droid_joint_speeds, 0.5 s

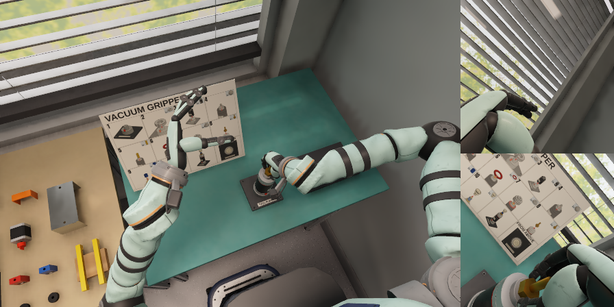R joints 75 55 -87 123 64 -86 117, 434 -123 178, -1 -1 -100, 100 7 -1, 24, tips 14 20 105, 17 58 106, 2 56 106. L joints 38 25 -10 129 49 -49 107, 447 44 540, 15 -98 12, -93 -18 -31, 81, tips 13 10 103, 18 -89 104, 3 -89 105. Torso joints 376. Base. Camera 182 134 953, 40 -19 -90, -35 -93 4

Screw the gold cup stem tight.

[0.25, 0.26, -0.35, -0.33, 0.74, 1.72, -3.09, 0.59, -0.002, -0.003, 0.000, 0.000, 0.011, 0.000, 0.002, 0.014, -0.002, 0.00, 0.00, 0.00, -0.01, 0.00, 0.00, 0.00, 0.00, 0.000, 0.000, 0.000, 0.000, 0.000, 0.000, 0.000, 0.000, 0.000, -0.001, 0.000, 0.000, 0.000]
